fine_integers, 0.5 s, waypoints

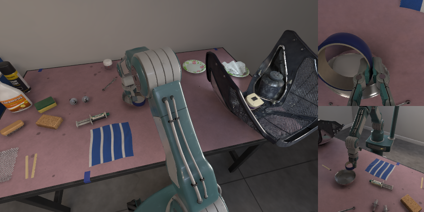R 584 5 885, 0 0 -100, 1 100 0, 3. Camera 13 121 1480, 60 -29 -75, -43 -90 0
58422,459,88478,-104,-31384,-31,311

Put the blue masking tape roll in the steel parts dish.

64065,55,88076,5,-31401,22,0
